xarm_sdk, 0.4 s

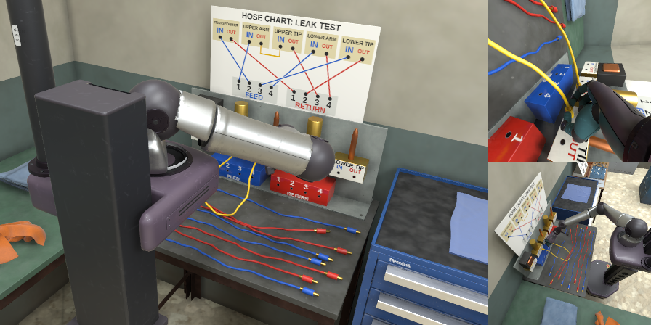R 678 26 123, 71 6 -70, -9 100 0, 4, tips 20 33 107, 19 59 108, 6 46 63, -10 43 56, -22 42 50. Base. Camera -553 -469 802, 80 36 -47, 44 -90 5
arm.set_servo_cartesian([678.3, 25.8, 123.4, -179.6, 45.5, -174.7])
arm.set_gripper_position(39)
arm.move_thumb(19.5, 32.7, 106.9)
arm.move_index(18.8, 58.5, 107.9)
arm.move_middle(6.5, 45.6, 62.6)
arm.move_ring(-10.0, 43.2, 56.1)
arm.move_little(-21.8, 42.3, 50.4)
base.move(0.0, 0.0, 0.0)

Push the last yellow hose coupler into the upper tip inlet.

arm.set_servo_cartesian([687.5, 24.5, 125.6, -179.7, 44.0, -171.2])
arm.set_gripper_position(0)
arm.move_thumb(20.7, 58.1, 90.2)
arm.move_index(23.9, 35.2, 89.9)
arm.move_middle(6.5, 45.3, 61.8)
arm.move_ring(-10.7, 42.8, 55.4)
arm.move_little(-21.9, 42.1, 50.4)
base.move(0.1, 0.0, 0.0)
